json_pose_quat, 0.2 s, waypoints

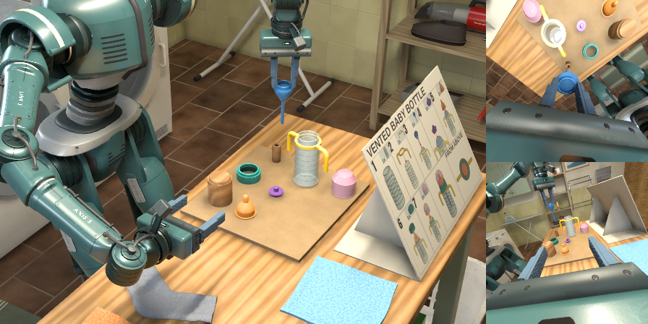R 523 -278 1052, 1 100 -7, 100 -1 0, 80. L 443 151 1116, -1 -1 -100, -80 -60 1, 32. Base. Camera 1260 -1218 1951, -47 69 -55, 83 56 0
{"right": {"position": [0.523, -0.278, 1.052], "rotation": [0.482, -0.521, -0.512, -0.484], "gripper": 0.080}, "left": {"position": [0.443, 0.151, 1.116], "rotation": [0.006, 0.896, -0.445, -0.002], "gripper": 0.032}, "base": [0.000, 0.000, 0.000]}

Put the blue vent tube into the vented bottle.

{"left": {"position": [0.484, 0.137, 1.140], "rotation": [0.005, 0.882, -0.472, -0.001], "gripper": 0.000}}
